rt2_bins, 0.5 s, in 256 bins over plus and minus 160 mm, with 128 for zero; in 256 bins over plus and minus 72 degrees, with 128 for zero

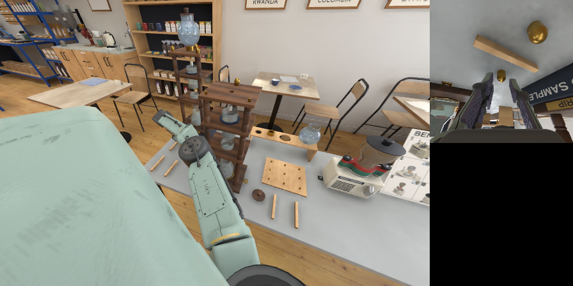R 541 602 35, 47 -33 -82, 57 82 0, 32. Base. Head 48 42. Camera 213 62 614, 50 55 -67, 74 -67 0

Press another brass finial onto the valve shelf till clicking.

0 128 128 124 128 128 128 255 128 128 128 128 128
